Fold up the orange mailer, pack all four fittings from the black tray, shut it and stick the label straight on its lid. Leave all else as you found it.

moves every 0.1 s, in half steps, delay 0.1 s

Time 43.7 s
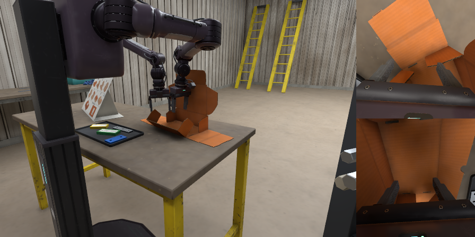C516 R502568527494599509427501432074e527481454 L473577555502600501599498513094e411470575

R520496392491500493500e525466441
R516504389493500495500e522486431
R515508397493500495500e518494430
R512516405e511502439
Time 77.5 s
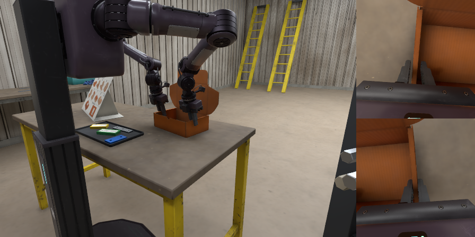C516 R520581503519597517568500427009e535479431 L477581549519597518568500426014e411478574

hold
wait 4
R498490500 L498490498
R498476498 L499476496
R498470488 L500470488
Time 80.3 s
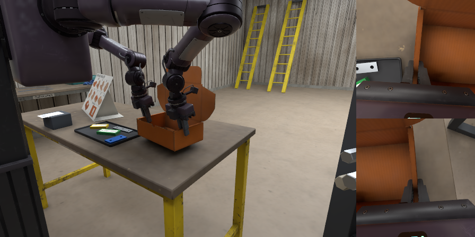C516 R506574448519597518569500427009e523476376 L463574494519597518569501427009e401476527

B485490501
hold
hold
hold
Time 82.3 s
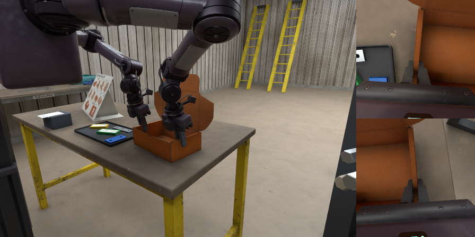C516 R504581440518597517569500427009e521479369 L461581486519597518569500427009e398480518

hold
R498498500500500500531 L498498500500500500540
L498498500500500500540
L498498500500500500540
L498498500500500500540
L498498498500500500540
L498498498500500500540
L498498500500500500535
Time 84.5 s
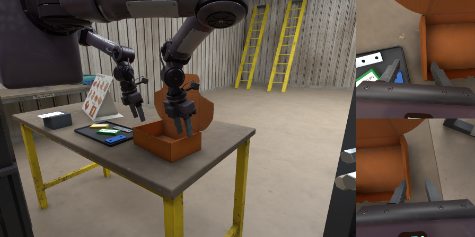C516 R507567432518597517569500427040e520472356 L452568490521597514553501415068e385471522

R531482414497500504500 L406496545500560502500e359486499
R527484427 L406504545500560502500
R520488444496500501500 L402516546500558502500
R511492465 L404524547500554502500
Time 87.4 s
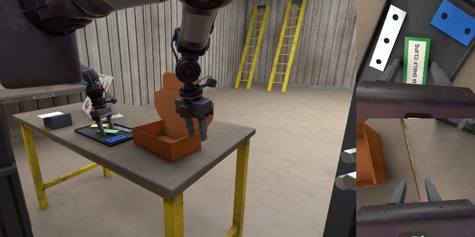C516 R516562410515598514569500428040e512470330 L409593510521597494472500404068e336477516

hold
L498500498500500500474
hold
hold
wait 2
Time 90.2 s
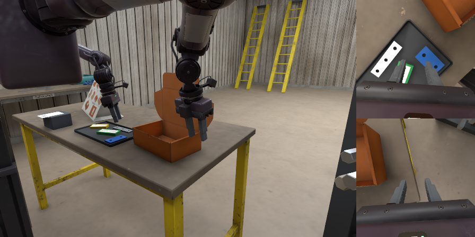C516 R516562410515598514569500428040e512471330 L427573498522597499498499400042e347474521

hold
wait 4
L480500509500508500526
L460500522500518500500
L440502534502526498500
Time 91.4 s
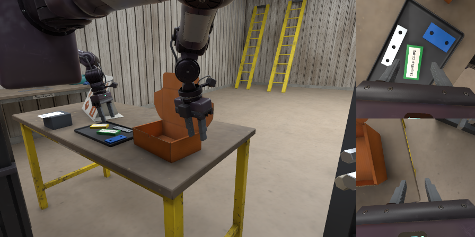C516 R516562410515598514569500428040e512471330 L412574507522597494474500403068e330473513

L493500503
hold
hold
L498516500
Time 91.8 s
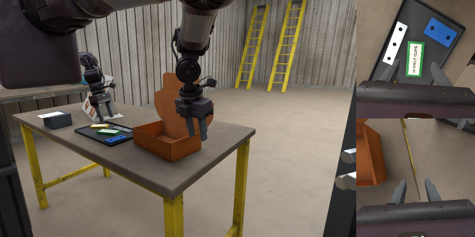C516 R516562410515598514569500428040e512471330 L410574508522597493471500404068e328473511

L496536499
L496552499
L498558502
L496554499
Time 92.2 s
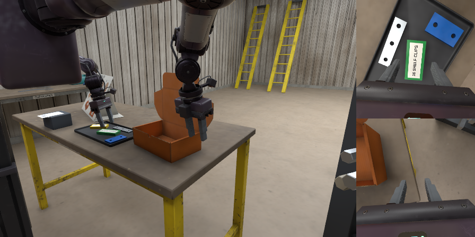C516 R516562410515598514569500428040e512471330 L410583509522597493472500404068e330475513

L496542499
L498530498
L498522498
L498512498
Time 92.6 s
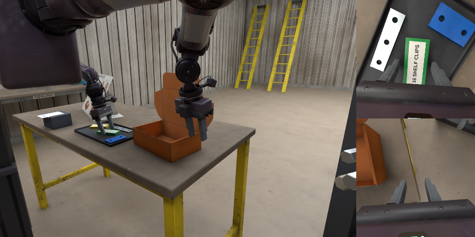C516 R516562410515598514569500428040e512471330 L409592509522597493472500404068e335477515

L500502500
hold
hold
L498498500500500500473
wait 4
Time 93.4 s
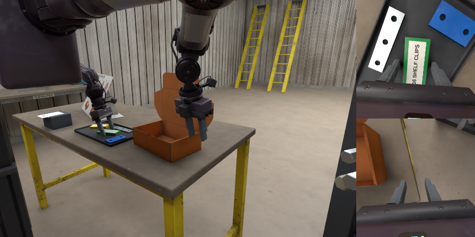C516 R516562410515598514569500428040e512471330 L409593509522597493472500404068e336478516

hold
hold
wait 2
L500500498502500500490
L500494498
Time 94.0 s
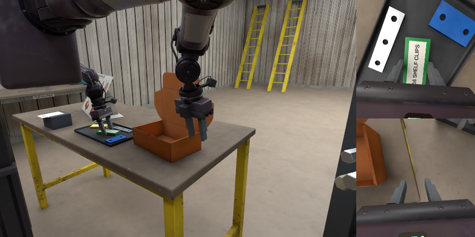C516 R516562410515598514569500428040e512471330 L409593509522597493472500404049e335478516

L498474498
L503450496
L518434487500492500500e494482499
L540430474500484500500
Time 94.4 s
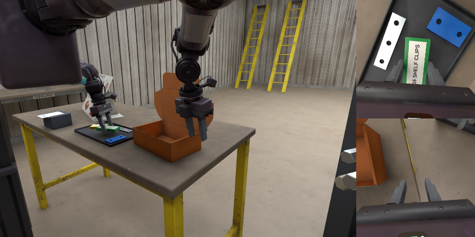C516 R516562410515598514569500428040e512471330 L410586508522597494473501404049e333476514

L569440456500472500500
L590454440498462502500
L600458436498458502500
L603458434500458500500e641494533
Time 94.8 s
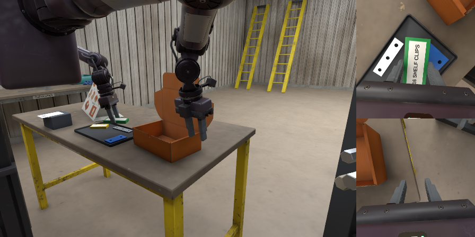C516 R516562410515598514569500428040e512471330 L426574498522598499495500400049e343474519

L601464434500458498500e651490518
L599468432500460498500e653496502
L599476434500462500500e654504482
L599484434500464500500e648506469
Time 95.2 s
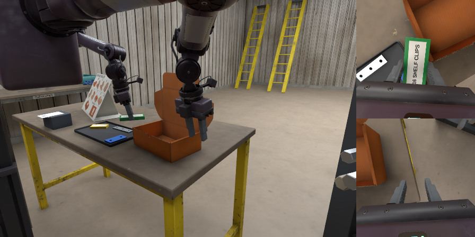C516 R516562410515598514569500428040e511471330 L449566485522597506526500403049e375473524

L597494433500468500500e638508454
L597498433500472500500e628506442
L594500435498472498500e619492431
Re501500504 L594498435498472498500e607486421
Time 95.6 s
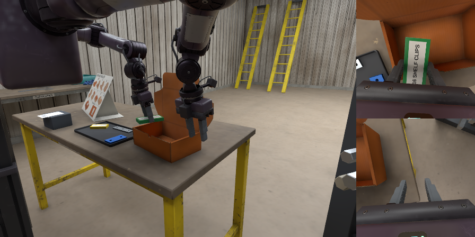C516 R516562409515598514569500428040e512471330 L472566471519598511548501412049e406475514

L594498435500472498500e601486408
L590504438500474498500e587494406
L570534454500480498500
L547558469500486498500
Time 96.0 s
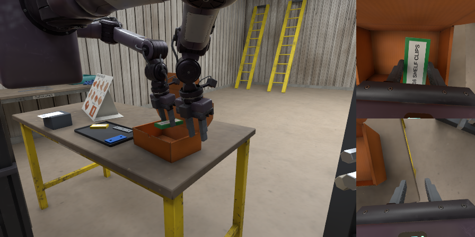C516 R516562409515598514569500428040e512470330 L492567457517597515565501424049e428472496

L520578487500492498500
L502584498
L495574503
L495558503
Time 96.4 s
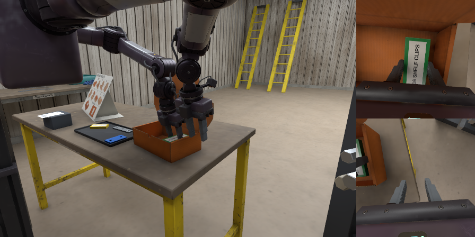C516 R516562410515598514569500428040e512470330 L497584455516597516569501427049e434482485

L496542501
L496530499
L496514499
L496504501
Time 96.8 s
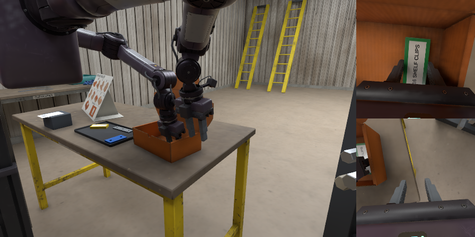C516 R516562409515598514569500428040e512470330 L497593455516597516569500427049e434488483

hold
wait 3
L496498501
hold
L496498501
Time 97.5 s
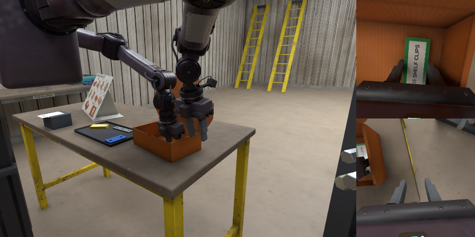C516 R516562409515598514569500428040e512470330 L497593455517597516568500427049e434488483

hold
hold
hold
L496498499500500500510
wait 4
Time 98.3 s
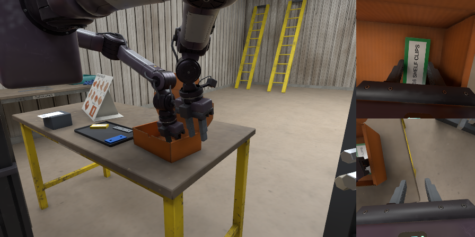C516 R516562409515598514569500428040e512470330 L497593455517597516568500427049e434488483

hold
L498488502
L498466502
L498442502
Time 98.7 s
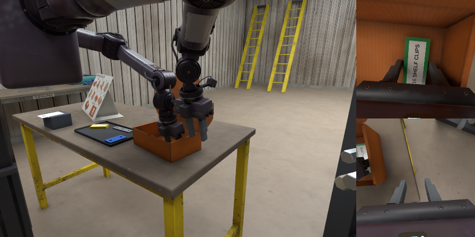C516 R516562409515598514569500428040e512470330 L497592455517597516568500427059e434488483

L498420500
L490408502
L479406505498500502500
L455426516497498504500e480444540
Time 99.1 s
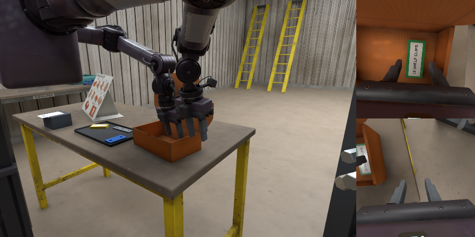C516 R516562409515598514569500428040e512470330 L496576455517597516568500427059e433479488

L421458529497496504500e466454554
Re500502502 L398484535497494504500e451462561
L387496540495494505500e442470562
L387502540495494505500e437480559
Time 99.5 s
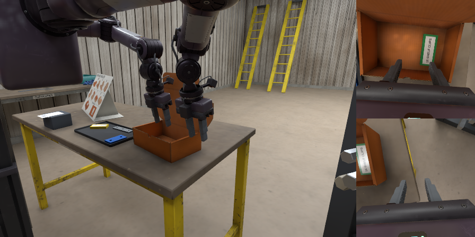C516 R516562409515598514569500428040e512471330 L481565460515598514570500429059e425469500

L387506540495494505500
L389510538
L387514538497496504500
L389518538497494506500
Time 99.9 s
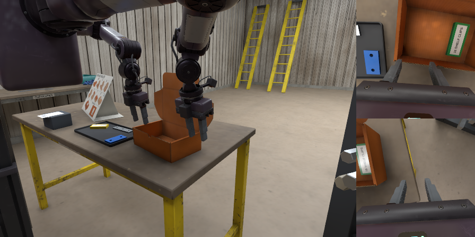C516 R516562410515598514569500428040e511471330 L457566469512599512573500432059e409466513

L391522539495494505500
L396524535
L404524532497496504500
L419520527
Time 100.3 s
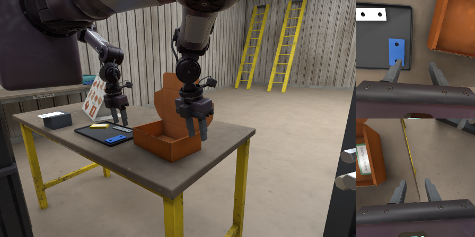C516 R516562410515598514569500428040e511471329 L434571476509599509575500434059e387469522

L441514520500498502500
L464508511
hold
hold
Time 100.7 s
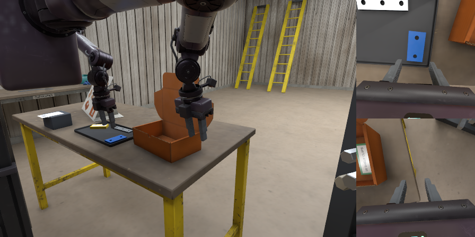C516 R516562410515598514569500428040e511471329 L421574481507599509576500436059e373471524

hold
hold
L503516508500500500497
L510534516
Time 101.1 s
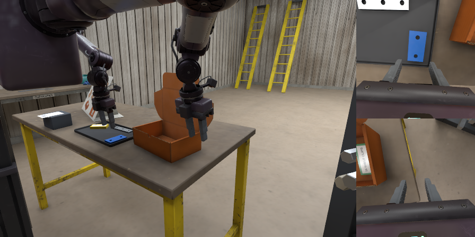C516 R516562410515598514569500428040e511471330 L421574481507599509576500436059e373471524

L515544518
L517546519
L514548514
L509548509
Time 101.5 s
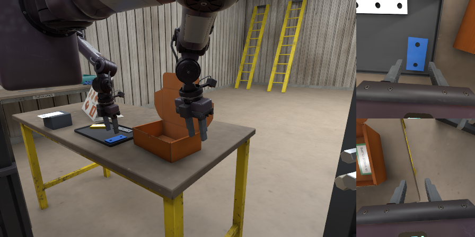C516 R516562410515598514569500428040e511471330 L424583485506599509576501435056e375475524

L501540504
L498530502e490528499
L498516500e486526498
Le496508499
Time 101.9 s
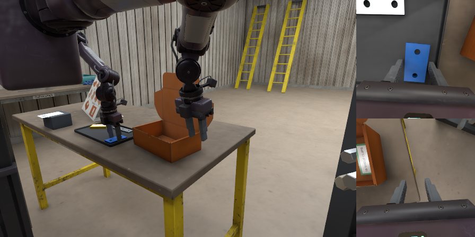C516 R516562409515598514569500428040e511471330 L425592486506599509576501435056e375481523

hold
L500498500500502500500
hold
hold
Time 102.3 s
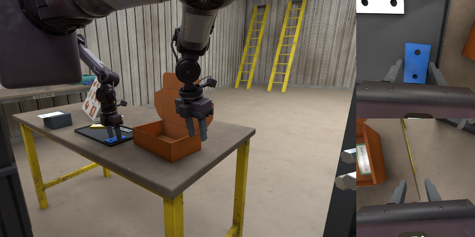C516 R516562409515598514569500428040e512471330 L425593486506599508576501435056e375482523

L498500500500500500486
hold
hold
hold
hold
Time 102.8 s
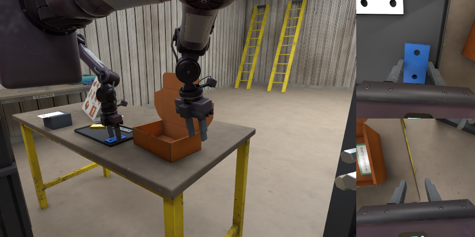C516 R516562409515598514569500428040e512471330 L425593486506599508576501435050e375482523

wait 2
L498498500500500500490
L498494500
L498474500
L500448498
L515430492
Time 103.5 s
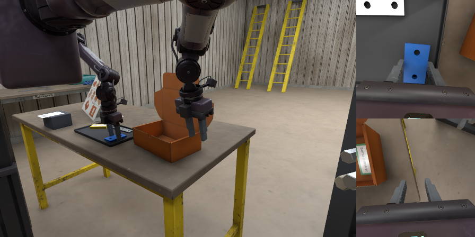C516 R516562410515598514569500428040e512471330 L425590486506599508576501435050e374481523

L535422483500502500500
L567424471500504500500
L592432463500506500500e595470486
L605444457500508500500e609472476
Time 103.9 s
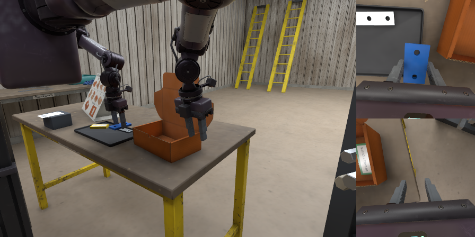C516 R516562410515598514569500428040e512471330 L436574482507599508575500433050e380475523

L606456453500508500500e608480465
L606470453500506498500e603490457
L606482453500504498500
L606492455500506498500
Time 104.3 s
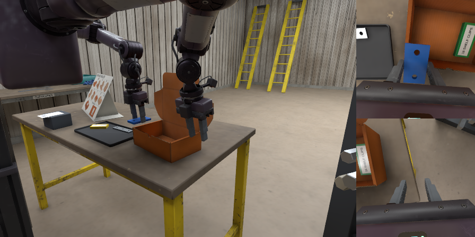C516 R516562409515598514569500428040e512471330 L460566473507599508571501430050e404470516

L601504458500506498500
L578530467
L550558479500502498500
L521578493
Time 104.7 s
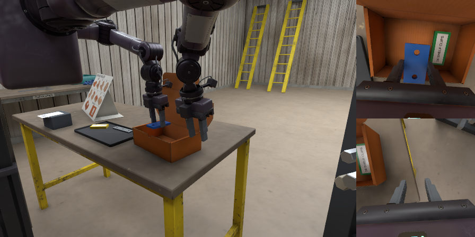C516 R516562409515598514569500428040e512471330 L480571464507599508569501428050e421473503

L502584500
L493574503
L493556503
L496540501
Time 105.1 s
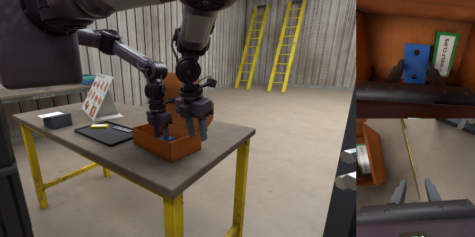C516 R516562410515598514569500428040e512471330 L482588464507599508568501427050e425483498

L496528499
L498514500
hold
hold
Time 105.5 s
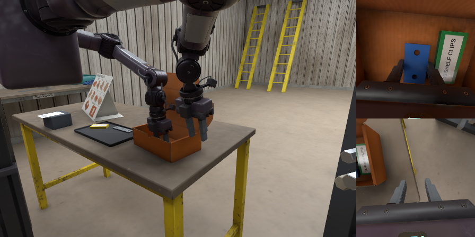C516 R516562409515598514569500428040e512471330 L482593464508599508568500427050e425487497

L496496501
L496498501500500500510
hold
hold
hold
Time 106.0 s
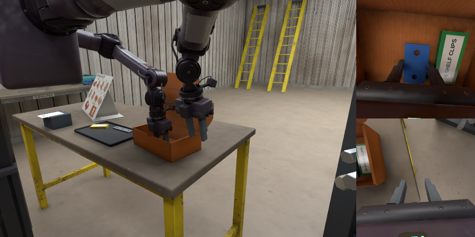C516 R516562409515598514569500428040e512471330 L482593464507599508568500427050e425487497

hold
hold
L498494502
L498474500
L498450500e501468508
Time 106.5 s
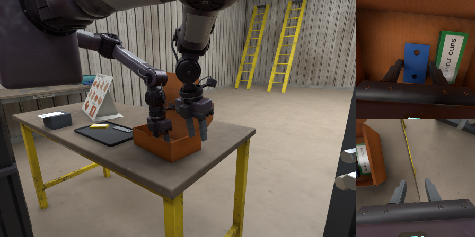C516 R516562409515598514569500428040e512471330 L482593464507599508568501427060e425487497

L496424499e498452514
L493406503
L480404513500504500500
L459414528500510502500
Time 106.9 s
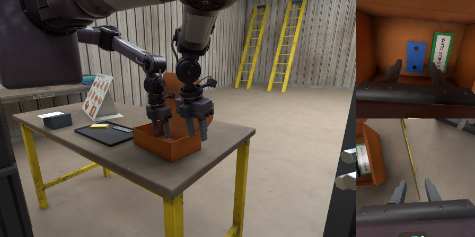C516 R516562409515598514569500428040e512471330 L482578464508599508568500427060e424478500

L432448551500516502500
L409480567500522500500
L398498574500524500500
L398500576500524500500e391482555
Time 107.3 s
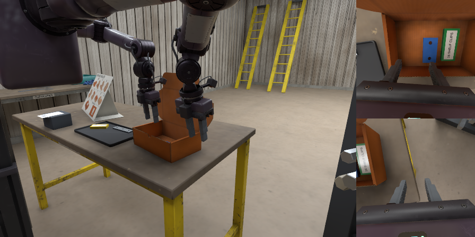C516 R516562409515598514569500428040e512471330 L469565474509599507560500420060e409470512

L400500574500526500500
L400500574500526502500
L398500574500524502500
L398502574500522500500
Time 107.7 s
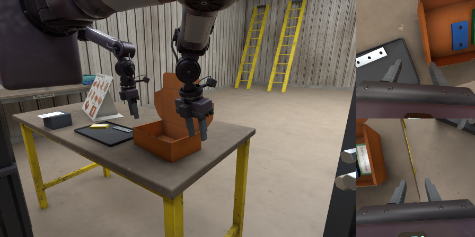C516 R516562410515598514569500428040e511471329 L447566490509599505543500410060e383466523

L398508576500522500500e371500497
L400512576500522500500e371502485
L400514574500522500500
L400516572502522500500e384524465
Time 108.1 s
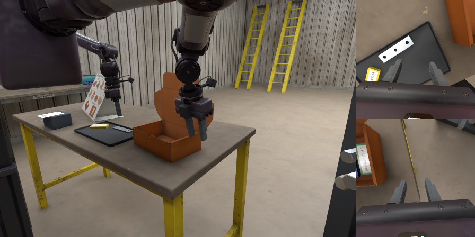C516 R516562410515598514569500428040e511471330 L425567506511599503527500404060e353467522

L400518572502522502500e397524457
L402518575502520502500
L407518569500518500500
L416516562500518500500
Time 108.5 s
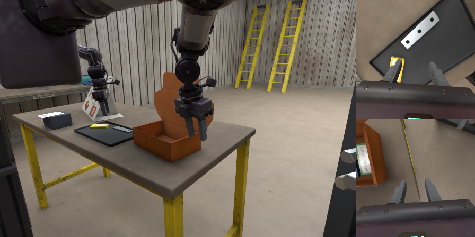C516 R516562410515598514569500428040e512471330 L403571522510599501512500401060e329471512

L434512547502514500500
L455508532502510500500
L477504517
hold
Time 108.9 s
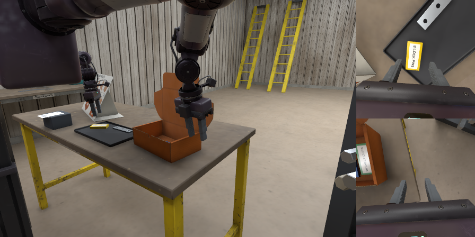C516 R516562410515598514569500428040e512471330 L388574533511599500501500400060e320473505

L500498498
hold
hold
R498498498
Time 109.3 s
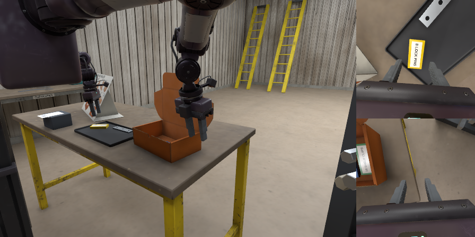C516 R516562410515598514569500428040e512471330 L388574534511599500501500400060e320473505

L501498496
hold
hold
L500498498
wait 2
L500516498500500500503
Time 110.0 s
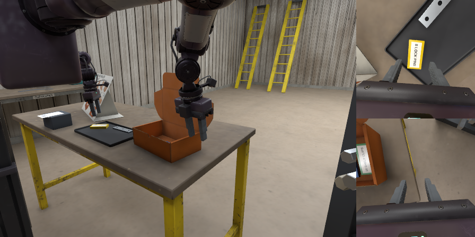C516 R516562410515598514569500428040e512471330 L388574534511599501501500400060e320473505

L500534498
L502550498500502500500
L504558501
L502554498500502500500
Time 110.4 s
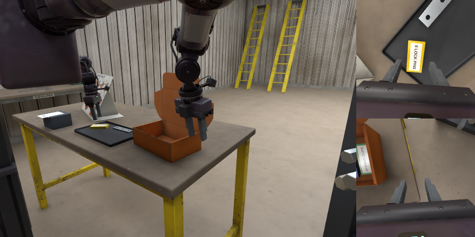C516 R516562410515598514569500428040e512471330 L388581534511599500500500400063e323473508

L500544498
L500530498
L498520498
L498510498
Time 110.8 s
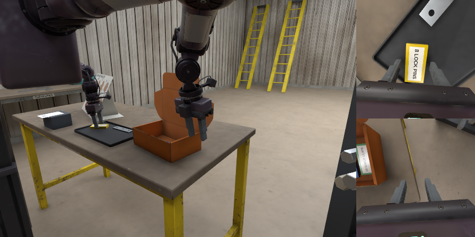C516 R516562410515598514569500428040e512471330 L389592534510599500499500400063e328474512

hold
hold
L500498498500500500474
hold
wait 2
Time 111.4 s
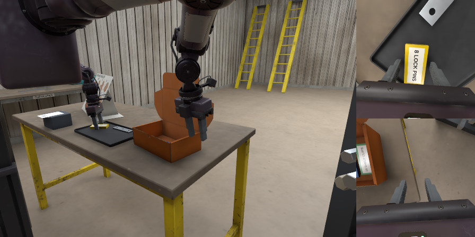C516 R516562410515598514569500428040e512471330 L389593534510599500499500400063e329475512

hold
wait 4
L498498498500500500490
L498494498
L498474500
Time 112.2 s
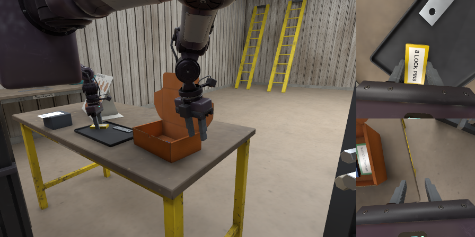C516 R516562410515598514569500428040e512471330 L389593534510599500499500400044e329475512

L503450496
L518434485500494500500
L537430471500488500500
L564440453500480500500
